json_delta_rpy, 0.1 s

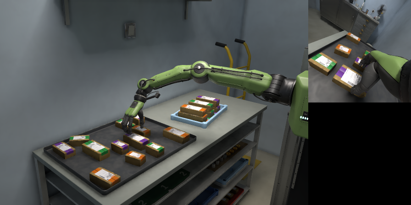R 407 -695 853, -1 8 -100, 100 2 -1, 72, tips 15 4 125, 21 90 126, 4 92 125, -12 93 121. Base. Camera 1275 177 1438, -71 -62 -34, -66 75 2

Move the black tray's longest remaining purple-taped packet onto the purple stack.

{"arm": {"position": {"x": 0.2, "y": 1.1, "z": -10.9}, "rotation": {"roll": -1.1, "pitch": 0.1, "yaw": -0.2}, "grip": 0.79}}
